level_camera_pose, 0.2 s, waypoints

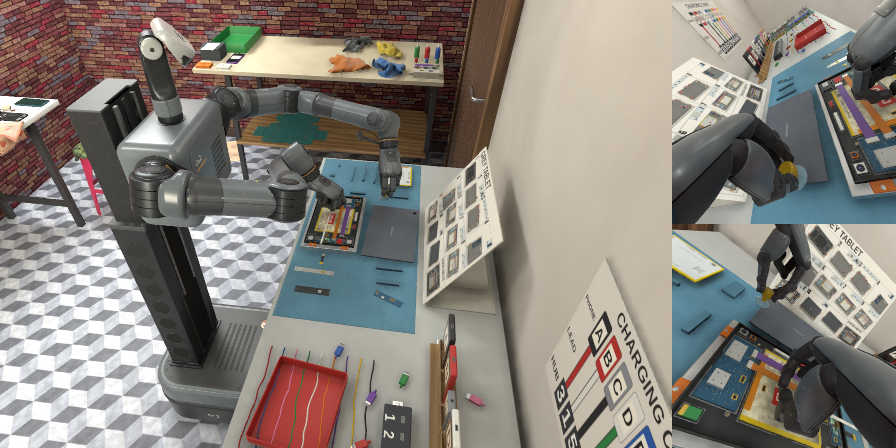R -27 903 1122, 0 100 0, 94 0 -33, 0, tips 17 38 108, 25 55 110, 6 45 64, -14 42 57. L 152 870 1180, -3 100 -3, -18 2 98, 14, tips 17 -29 124, 25 -60 125, 6 -59 125, -14 -43 56. Base. Camera 950, -1 65 76, 100 1 0
R493726531500600500594500467000t500500500i500500500m500500500r500500500 L538717545497600497482502598014t500500500i500500500m500500500r500500500 B500500500

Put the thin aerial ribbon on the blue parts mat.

R496726517500600500594500466000t502507496i499493496 L538717545497600497482502598000t506466485i498523490m500514493
